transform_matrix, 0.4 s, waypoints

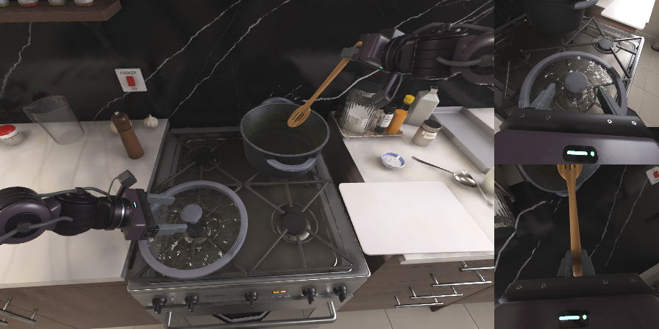R 721 -248 1266, 88 33 -33, -20 90 37, 15. L 453 180 985, 39 -66 -64, -86 -51 0, 82. Base. Head 0 46. Camera 137 1 1487, 70 0 -72, 0 -100 0
right matrix: -0.420 -0.204 0.884 0.721 0.264 0.905 0.334 -0.248 -0.868 0.374 -0.326 1.266; gripper: 0.015
left matrix: 0.325 -0.862 0.390 0.453 -0.552 -0.507 -0.662 0.180 0.768 0.000 -0.640 0.985; gripper: 0.082
base: 0.000 0.000 0.000
head: 0.001 0.798

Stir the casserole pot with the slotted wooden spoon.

right matrix: -0.419 -0.130 0.899 0.714 0.366 0.882 0.298 -0.263 -0.831 0.454 -0.322 1.286; gripper: 0.000
left matrix: 0.326 -0.861 0.391 0.452 -0.553 -0.509 -0.660 0.180 0.767 -0.001 -0.642 0.986
